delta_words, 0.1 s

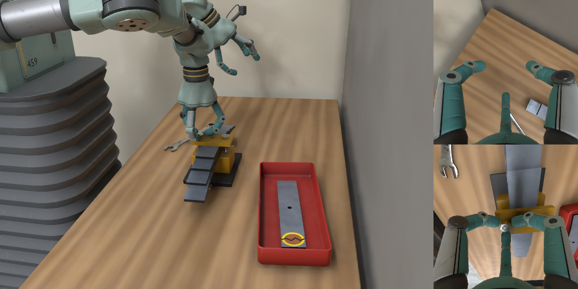R -61 436 948, 0 100 0, 67 0 -75, 23, tips 0 -20 133, 17 10 133, -17 10 133. L 71 327 1256, 61 78 12, 61 -37 -70, 80, tips 0 48 147, 41 -24 147, -41 -24 147. Base. Camera 1368, -2 44 90, 100 4 0

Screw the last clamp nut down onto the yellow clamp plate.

R near 1 ccw 10 open 1t500500500i499500500m500500500 L open 1t500500500i500500500m500500500 B500500500
